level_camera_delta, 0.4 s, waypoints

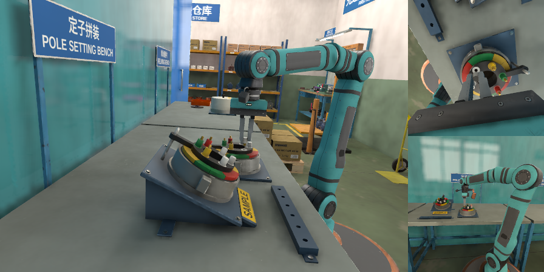R 144 199 845, 0 100 0, -99 0 12, 13. Base. Camera 321, 1 23 97, 100 -6 0

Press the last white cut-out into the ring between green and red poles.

R499520500499500499487 B500500500
